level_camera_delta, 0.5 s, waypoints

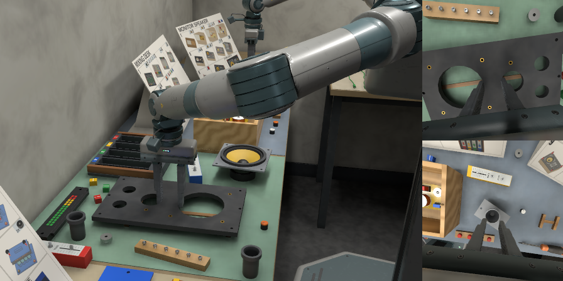R 162 528 1808, 0 100 0, 17 0 99, 32. L -96 636 1008, 0 100 0, -99 0 16, 42. Base. Camera 1451, 0 42 91, 100 -1 0

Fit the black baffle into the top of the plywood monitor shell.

R500500500500500500500 L509405523500508501490 B500500500
